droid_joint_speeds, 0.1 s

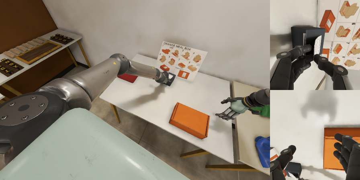R joints 92 35 -119 62 -52 20 -60, 683 -298 171, 13 20 -97, -99 -5 -14, 90, tips 0 -55 145, 23 53 147, 0 53 147, -23 52 147. L joints 76 16 -120 54 -11 -25 -57, 829 138 122, 79 -6 -61, 61 -4 79, 0, tips 0 5 143, 23 -16 146, 0 -9 143, -23 -16 146. Torso joints 847. Base. Head 32 53. Camera 120 38 786, 51 32 -80, 52 -85 0

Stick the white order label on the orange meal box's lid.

[0.00, 0.01, 0.00, 0.02, 0.00, -0.01, 0.00, 0.29, 0.000, 0.000, 0.000, 0.000, 0.000, 0.000, 0.000, 0.000, 0.000, 0.000, 0.000, 0.000, 0.14, 0.03, 0.08, 0.05, -0.15, 0.04, 0.00, 1.00, 0.000, 0.000, 0.000, 0.000, 0.000, 0.000, 0.000, 0.000, 0.000, 0.000, 0.000, 0.000, 0.000, 0.000, 0.000, 0.00, 0.00, 0.00]
